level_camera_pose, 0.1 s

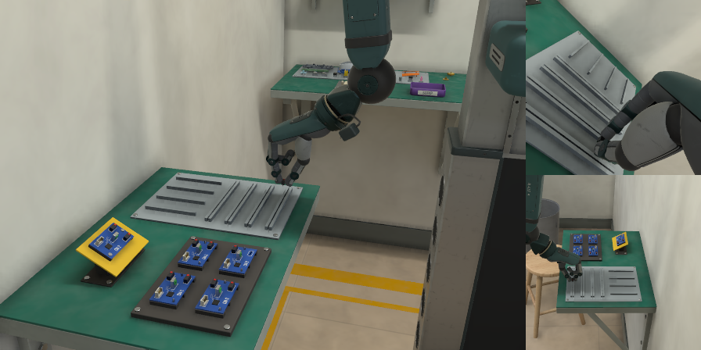R 38 379 829, -12 99 7, -94 -14 32, 0, tips 15 36 124, 16 55 126, 6 44 72. Base. Camera 427, 0 41 91, 100 0 0
R509595457488599507406486532000t500500500i500500500m500500500 B500500500

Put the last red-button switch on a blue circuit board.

Rt500502499i501498500 B548500500
